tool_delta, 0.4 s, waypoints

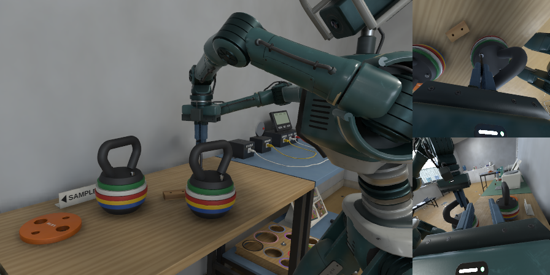R -44 148 1090, -36 1 -93, -93 0 36, 34. L -10 205 912, 2 100 -1, 93 -2 -37, 6. Base. Camera 412, 1 20 98, 100 -3 0

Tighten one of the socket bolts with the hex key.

R500500500501500500500 L500500498500500501494
